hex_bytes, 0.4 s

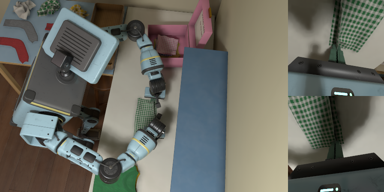R 30 1592 528, -10 99 8, 99 10 -6, 2. L 40 1592 758, -8 99 9, -99 -9 7, 2. Base. Camera 2399, -1 90 44, 100 1 0

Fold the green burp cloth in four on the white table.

7F9831827800800800E128007E682D8028397ECE12800800800
